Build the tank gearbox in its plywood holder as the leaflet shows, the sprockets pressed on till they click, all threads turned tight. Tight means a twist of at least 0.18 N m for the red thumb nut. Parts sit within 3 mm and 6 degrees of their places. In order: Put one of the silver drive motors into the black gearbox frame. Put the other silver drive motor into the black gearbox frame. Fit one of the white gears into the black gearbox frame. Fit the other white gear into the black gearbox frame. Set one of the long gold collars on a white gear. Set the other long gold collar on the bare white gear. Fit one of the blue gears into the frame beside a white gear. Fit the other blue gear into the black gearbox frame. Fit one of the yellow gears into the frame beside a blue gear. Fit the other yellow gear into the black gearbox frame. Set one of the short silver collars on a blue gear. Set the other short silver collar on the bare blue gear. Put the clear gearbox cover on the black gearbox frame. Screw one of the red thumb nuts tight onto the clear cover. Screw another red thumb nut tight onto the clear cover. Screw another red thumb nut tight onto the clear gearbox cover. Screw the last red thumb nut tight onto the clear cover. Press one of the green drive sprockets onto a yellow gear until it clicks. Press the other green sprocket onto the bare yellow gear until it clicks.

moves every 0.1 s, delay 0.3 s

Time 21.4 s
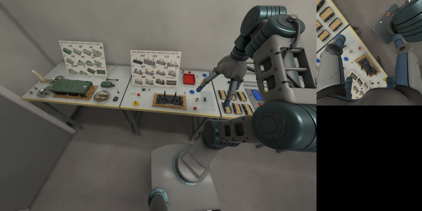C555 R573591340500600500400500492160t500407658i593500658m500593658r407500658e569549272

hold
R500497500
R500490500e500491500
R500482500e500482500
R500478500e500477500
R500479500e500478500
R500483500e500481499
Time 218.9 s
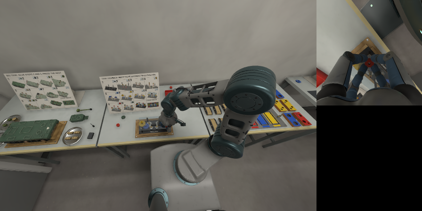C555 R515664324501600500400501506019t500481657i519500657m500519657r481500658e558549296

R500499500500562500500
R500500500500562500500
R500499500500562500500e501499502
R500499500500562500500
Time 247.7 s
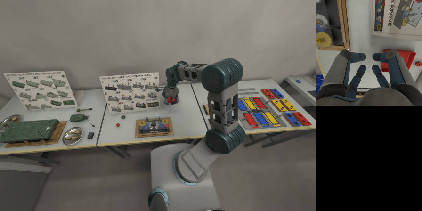C555 R523662380500600499548501588031t500475657i525500657m500525657r474500657e553561325

R508508556501458500500
R508508556501458500500
R508508556501459500500
R508509557501459500500
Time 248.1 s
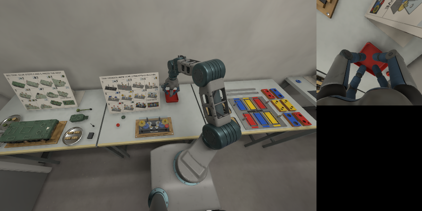C555 R526665403500600499489501599031t500475657i525500657m500525657r474500657e550571342

R507509553501462500500e491542536
R505509545501470500500
R504510533501481500500
R501511518501491500500
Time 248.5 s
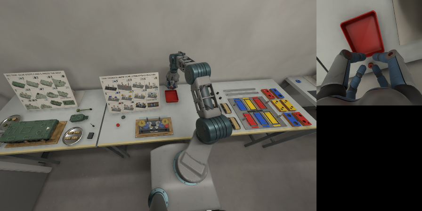C555 R530669426500600499437501577031t500475657i525500657m500525657r474500657e547587359

R499511508
hold
hold
R500500500
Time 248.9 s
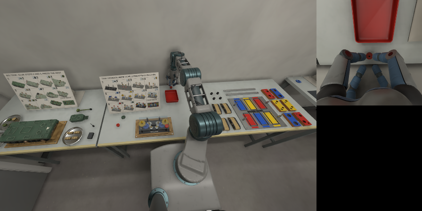C555 R531673435500600499424500565031t500475657i525500657m500525657r474500657e544596365

hold
hold
R499506499
R500514499
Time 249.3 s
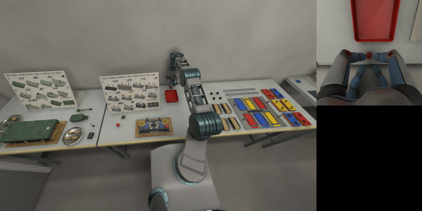C555 R531674436500600500424500565031t500475657i525500657m500525657r474500657e543597366

R500520499
R500520500
R500516500
R500512500t500502500i497500500m500497500r503500500
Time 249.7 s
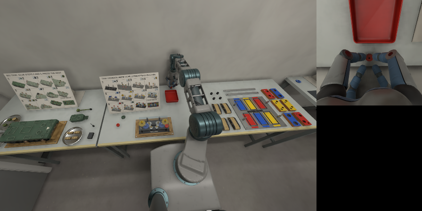C555 R531679436500600500424500565031t500475657i525500657m500525657r474500657e543599366

R500507500t500503500i496500500m500495500r504500500
hold
Rt500504500i496500500m500495500r504500500
Ri496500500m500495500r504500500
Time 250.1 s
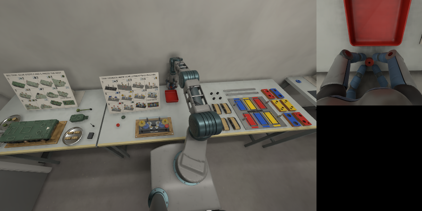C555 R531684436500600500424500565028t500476657i523500657m500523657r476500657e543601367

Rt500499500i496500500m500501500r504500500
Rt500501500i498500499m500497499r502500499
Rt500504498i494500497m500493496r506500497
Rt500507497i489500495m500488495r510500495
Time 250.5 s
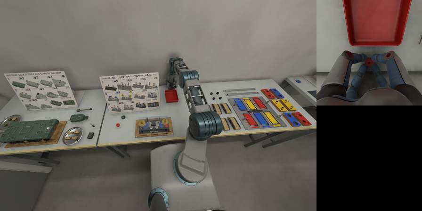C555 R531684436500600500424500565023t500478657i521500658m500520658r479500658e543601367

Rt500507496i488500494m500487494r512500494
Rt500507497m500488495r511500495
R500494500m500489495
R501485499t500506498
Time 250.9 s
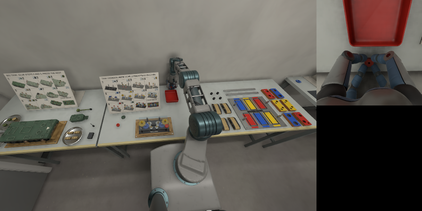C555 R531684436500600500424500565021t500479657i520500657m500519657r480500657e543601367

R501474494500499499500
R502466485500496500500e509472486
R505469470500484500500e517465474
R510478455500469500500e523462463
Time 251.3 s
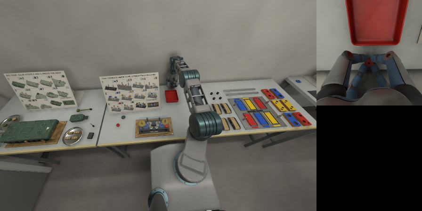C555 R531678435500600500424500565020t500480657i519500657m500519657r480500657e544597365

R510486445500461500500
R510491443499458500500
R510493443499458500500
R510493443499458500500
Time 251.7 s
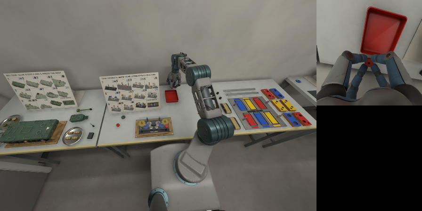C555 R534668418500600501406500533020t500480657i519500657m500519657r480500657e552582351

R510493443499458500500
R510493443499458500500
R509493444499458500500e514478456
R508493444499458500500e512482456
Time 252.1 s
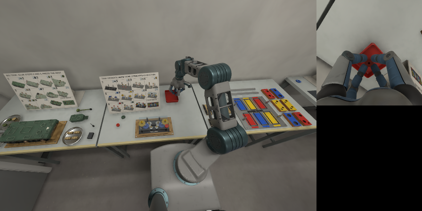C555 R539665395500600501404501473020t500480657i519500657m500519657r480500657e559569332

R498493445499459499500
R486492448499459499500
R470492456499458500500
R458493465498458500500
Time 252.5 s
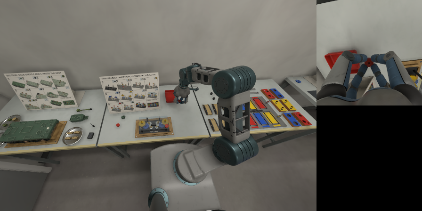C555 R541663371500600501436501423020t500480657i519500657m500519657r480500657e564560313

R451494471499459499500
R449494473499459499500
R451493474499460500500
R454494476499463500500e483501497
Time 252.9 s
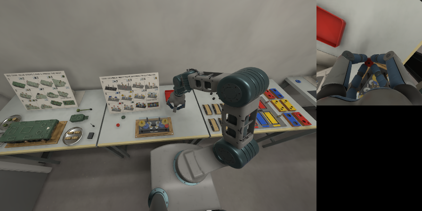C555 R528660356500600501484501401020t500480657i519500657m500519657r480500657e562556306

R462497481499472501500
R472500485500483501500
R484504492500492500500
R492506496
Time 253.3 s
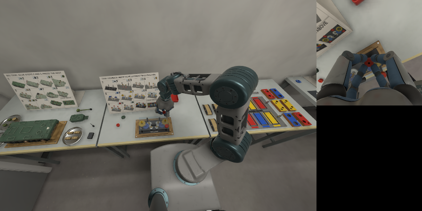C555 R507657345501600500542500409020t500480657i519500657m500519657r480500657e553554304

R496506499
R499505500
R500503500500500501500
hold
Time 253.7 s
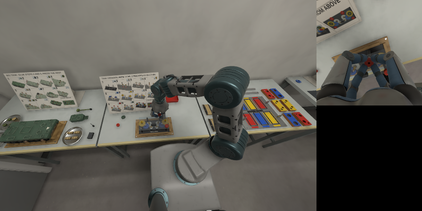C555 R502659342501600500549500413020t500480657i519500657m500519657r480500657e550555304

hold
hold
hold
R501500500
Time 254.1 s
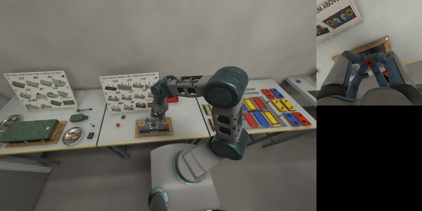C555 R502660342500600500549500413020t500480657i519500657m500519657r480500657e550555304

R501502500
R501504500
R500505500
R500506500
R500506500
R500506501
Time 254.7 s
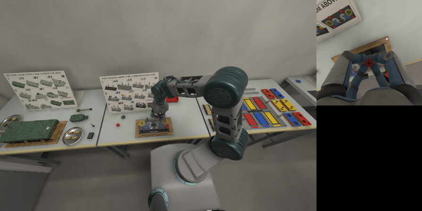C555 R503661342500600500549500413020t500480657i519500657m500519657r480500657e549556305

R500505500
Rt500506497i490500495m499488494
R500500500
hold
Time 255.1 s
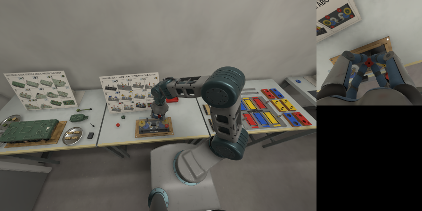C555 R503664342500600500549500413020t500480656i519500657m500519657r480500657e548556306

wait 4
R500500500500525500500
R500500500500549500500
R500500500500560500500
R500500501500561500500e500504497
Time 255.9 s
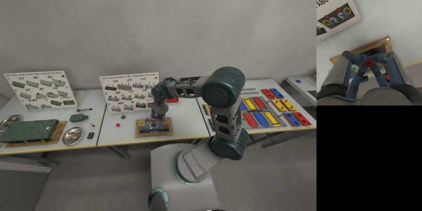C555 R503664342500600500537500407020t500480656i519500656m500519657r480500657e548556306

R500500501500561500500
R500500500500561500500
R500501501500561500500
R501500501500561500500e501504496
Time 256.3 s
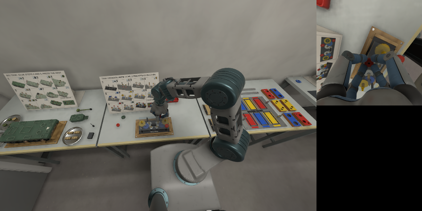C555 R503664342500600500453500412020t500480656i519500656m500519657r480500657e548557305

R501500500500561500500
R501500500500561500500
R500501500500561500500
R500500500500561500500i491500496m499488494
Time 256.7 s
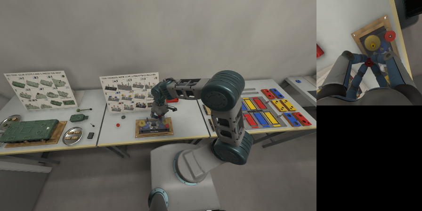C555 R503664342500600500402500480020t500480656i519500656m500519657r480500657e549559304

R500500500500561500500e500498503
R501501500500561500500
R501500500500561501500
R501500500500561501500
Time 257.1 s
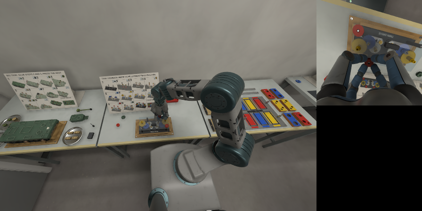C555 R503664342500600500422500563020t500480656i519500656m500519657r480500657e548559304

R500501500500561500500
R500501500500561500500
R500500499500561500500
R500500499500561501500
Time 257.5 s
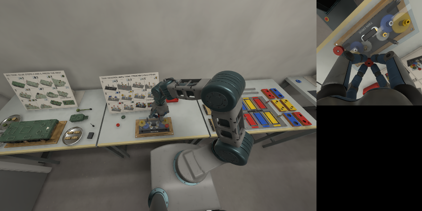C555 R503664342500600500488500599020t500480656i519500657m500519657r480500657e549558304

R500501500500561501500e500497503
R500500500500561500500
R499501500500561500500
R499500500500561500500t500505498i493500497m499491496r508500497
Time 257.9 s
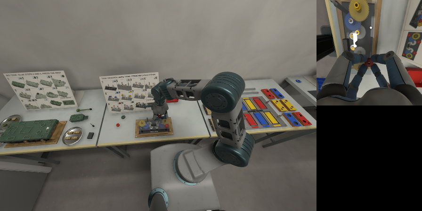C555 R503664342500600500576500565020t500480656i519500657m500519657r480500657e549559304

R500500500500561501500t500501500i498500499m500497499r503500499
R500501500500553500500t500499500i501500500m500501500r499500500
R500501500500512500500t500497500i503500500m500503500r497500500
R499501501500467500500t500497500i503500500e500500500
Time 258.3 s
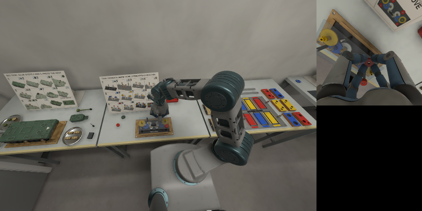C555 R503664342500600500600500493020t500480656i519500657m500519657r480500657e548559304

R500500501500443500500t500498500
R500499500500438500500
R500500500500437500500i502500500m500502500r499500500
R500501500500437500500t500499500i502500500m500503500r498500500
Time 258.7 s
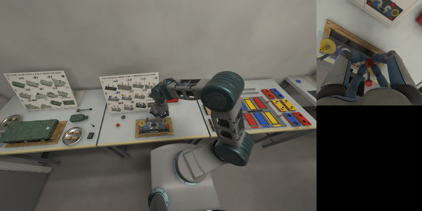C555 R503664342500600500600500506027t500477657i522500657m500522657r477500657e548559304

R500500500500438500500e500499500
R500499500500438500500t500498501i502500501
R501500500500438500500
R500500500500438500500
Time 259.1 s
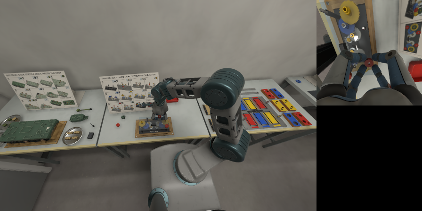C555 R503664342500600500557500582029t500476657i524500657m500524657r476500657e548557305

R500500500500438500500m500501500r499500500
R500500500500438500500
R500500500500438500500e500500501
R500500500500438499500
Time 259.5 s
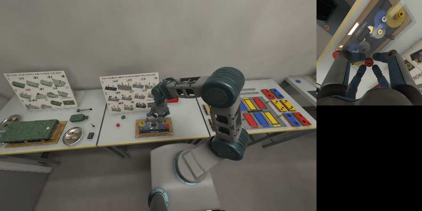C555 R503664342500600500472500596032t500474657i526500658m500525657r475500657e548556306

R500500499500438499500
R500500500500438500500
R500500501500438500500
R500500500500438500500
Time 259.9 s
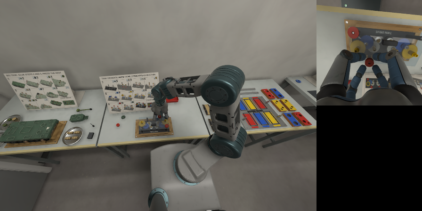C555 R503664342500600500407500538032t500474657i526500658m500526657r474500657e548555307

R499500500500438500500e499500501
R500500500500438500500
R501499499501438500500
R500500500501437500500i499500500
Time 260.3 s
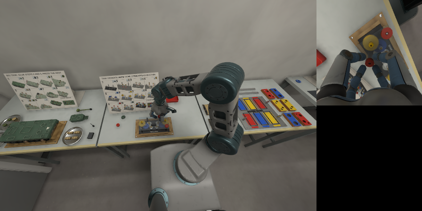C555 R503664342500600500413500451032t500474657i526500658m500526657r474500657e548554308

R500500500500438500500t500503499i494500498m500496499r504500499
R500500500500438499500t500505500i495500500m500496500r504500500e499500500
R500500500500438500500i495500500
R500500500500446500500t500504501i496500501m500497501r503500501
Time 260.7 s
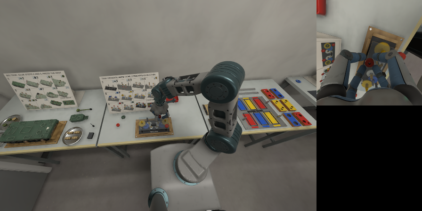C555 R503664342500600500484500401032t500475657i525500658m500525657r475500657e548553308

R500500500500488500500t500505500i495500500m500496500r504500500
R499500500500533500500t500500499i499500500m500496500r501500500
R500500500501557500500t500502498i495500497m500496498r503500498
R500500500500562500500t500505497i491500495m500493496r507500496e501503498
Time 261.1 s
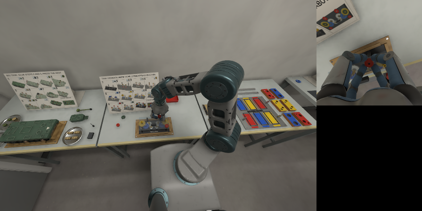C555 R503664342500600500544500410023t500480658i520500658m500522658r478500658e547553308

R499500500500562500500t500509496i487500493m500489494r512500494
R500499500500562500500t500508497i488500494
R500499500500562500500
R500499500500563500500e502503496
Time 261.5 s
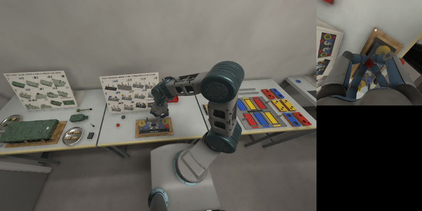C555 R503664342500600500462500408020t500481657i518500657m500520657r480500657e547554308

R500499500500563500500
R500499500500562500500
R500499501500562500500
R500499501500562500500
